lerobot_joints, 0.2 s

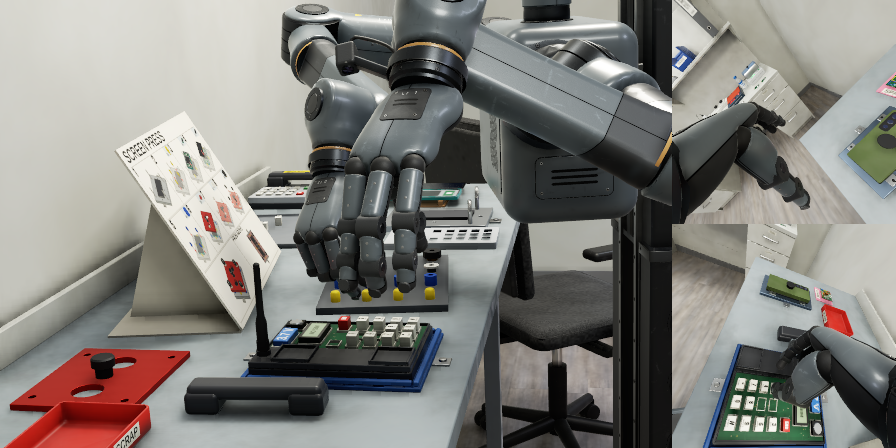R joints 96 31 -88 125 70 -50 68, 322 184 105, -26 -4 -96, 52 84 -18, 10, tips 17 28 123, 25 64 124, 6 44 73, -13 40 65. L joints -42 61 64 134 53 -105 61, 283 597 248, -2 2 -100, -39 -92 -1, 96, tips 17 13 122, 29 -106 123, 6 -107 125, -18 -107 121. Torso joints 636. Base. Camera 297 1381 460, 4 -97 -23, -100 -2 -6
{"right_j1.pos": 96.5, "right_j2.pos": 31.4, "right_j3.pos": -88.1, "right_j4.pos": 125.1, "right_j5.pos": 70.2, "right_j6.pos": -50.5, "right_j7.pos": 68.4, "right_grip.pos": 10, "right_thumb_x.pos": 17.0, "right_thumb_y.pos": 27.9, "right_thumb_z.pos": 123.2, "right_index_x.pos": 25.1, "right_index_y.pos": 64.1, "right_index_z.pos": 124.0, "right_middle_x.pos": 5.6, "right_middle_y.pos": 43.9, "right_middle_z.pos": 72.8, "right_ring_x.pos": -13.1, "right_ring_y.pos": 40.4, "right_ring_z.pos": 65.2, "left_j1.pos": -41.9, "left_j2.pos": 60.9, "left_j3.pos": 64.5, "left_j4.pos": 133.6, "left_j5.pos": 53.0, "left_j6.pos": -105.5, "left_j7.pos": 61.4, "left_grip.pos": 100, "left_thumb_x.pos": 16.9, "left_thumb_y.pos": 12.6, "left_thumb_z.pos": 122.0, "left_index_x.pos": 29.1, "left_index_y.pos": -106.0, "left_index_z.pos": 123.5, "left_middle_x.pos": 5.6, "left_middle_y.pos": -106.9, "left_middle_z.pos": 124.6, "left_ring_x.pos": -18.0, "left_ring_y.pos": -107.0, "left_ring_z.pos": 121.0, "t1.pos": 635.7, "forward.pos": 0.0, "left.pos": 0.0, "turn_left.pos": 0.0}

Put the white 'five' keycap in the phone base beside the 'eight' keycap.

{"right_j1.pos": 101.9, "right_j2.pos": 34.8, "right_j3.pos": -80.3, "right_j4.pos": 125.6, "right_j5.pos": 82.9, "right_j6.pos": -54.3, "right_j7.pos": 64.0, "right_grip.pos": 7, "right_thumb_x.pos": 17.0, "right_thumb_y.pos": 29.8, "right_thumb_z.pos": 122.7, "right_index_x.pos": 25.1, "right_index_y.pos": 61.6, "right_index_z.pos": 124.2, "right_middle_x.pos": 5.6, "right_middle_y.pos": 43.9, "right_middle_z.pos": 70.8, "right_ring_x.pos": -13.2, "right_ring_y.pos": 40.4, "right_ring_z.pos": 63.2, "left_j1.pos": -41.9, "left_j2.pos": 61.0, "left_j3.pos": 64.5, "left_j4.pos": 133.6, "left_j5.pos": 53.1, "left_j6.pos": -105.6, "left_j7.pos": 61.4, "left_grip.pos": 100, "left_thumb_x.pos": 16.8, "left_thumb_y.pos": 12.6, "left_thumb_z.pos": 122.0, "left_index_x.pos": 29.1, "left_index_y.pos": -106.0, "left_index_z.pos": 123.5, "left_middle_x.pos": 5.6, "left_middle_y.pos": -106.9, "left_middle_z.pos": 124.6, "left_ring_x.pos": -18.0, "left_ring_y.pos": -107.0, "left_ring_z.pos": 121.0, "t1.pos": 635.0, "forward.pos": 0.0, "left.pos": 0.0, "turn_left.pos": 0.0}
